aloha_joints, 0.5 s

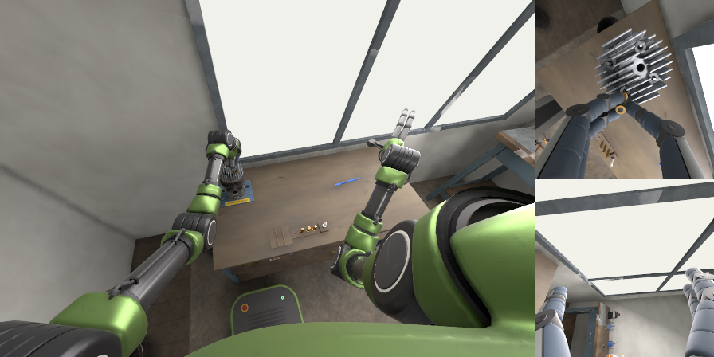R joints 40 10 121 0 -80 0, 547 -615 535, 77 -64 0, 0 0 100, 126, tips 0 -87 139, 12 86 140, -12 85 140. L joints -17 37 63 9 -64 164, 711 12 300, -3 4 -100, 85 -53 -5, 1, tips 0 8 145, 12 -9 147, -12 -11 146. Torso joints 834. Base. Camera 105 -17 1029, 56 -12 -82, -22 -98 0
[-0.302, 0.652, 1.107, 0.159, -1.122, 2.855, 0.01, 0.000, 0.008, 0.145, 0.012, -0.009, 0.147, -0.012, -0.011, 0.146, 0.706, 0.168, 2.113, 0.008, -1.405, -0.007, 1.00, 0.000, -0.087, 0.139, 0.012, 0.086, 0.140, -0.012, 0.085, 0.140, 0.834, 0.000, 0.000, 0.000]

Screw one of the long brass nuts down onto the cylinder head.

[-0.308, 0.665, 1.028, 0.147, -1.073, 2.850, 0.00, 0.000, 0.003, 0.143, 0.012, -0.004, 0.145, -0.012, -0.006, 0.145, 0.707, 0.168, 2.113, 0.008, -1.405, -0.007, 1.00, 0.000, -0.087, 0.139, 0.012, 0.087, 0.139, -0.012, 0.086, 0.139, 0.834, 0.000, 0.000, 0.000]
